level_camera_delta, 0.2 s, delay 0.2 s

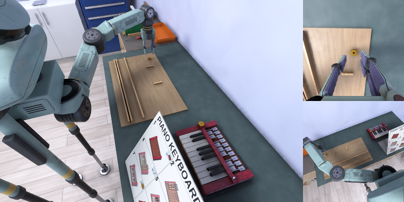R -42 563 1002, 0 100 -1, 96 1 29, 40. Base. Camera 641, -3 73 68, 100 4 0

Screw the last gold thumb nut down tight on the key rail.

R501516500501501500500 B500500500
